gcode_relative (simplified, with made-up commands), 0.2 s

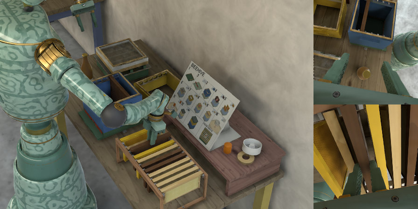R 364 -415 177, -16 0 -99, 0 -100 0, 17. L 400 250 385, 0 -58 -82, -100 0 0, 62. Base. Camera -416 -1767 1664, 40 66 -64, 86 -51 0

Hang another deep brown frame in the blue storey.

T1 G91 G1 X-0.3 Y-0.2 Z44.6 A0.0 B0.0 C0.0 S0.0
